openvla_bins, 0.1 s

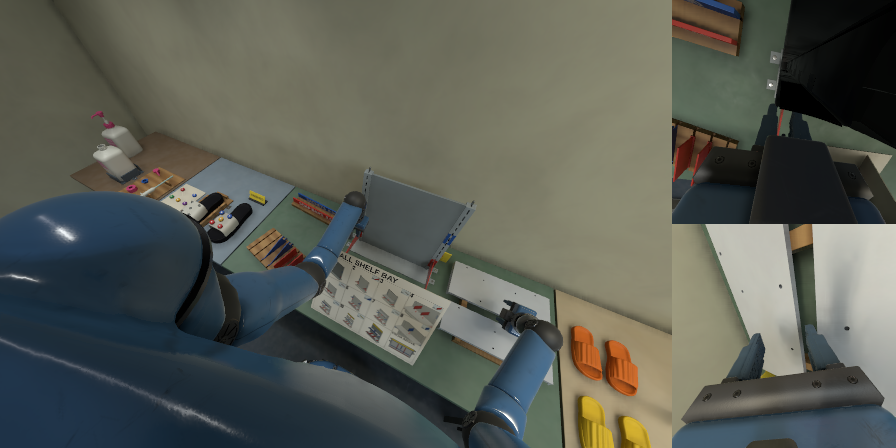R 606 315 805, 28 10 96, -39 92 2, 58. L 83 34 967, 8 49 87, 88 38 -29, 20. Base. Camera 926, 0 -62 -79

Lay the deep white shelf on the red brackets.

130 130 137 128 128 128 157 128 128 128 128 128 128 55 128 128 128
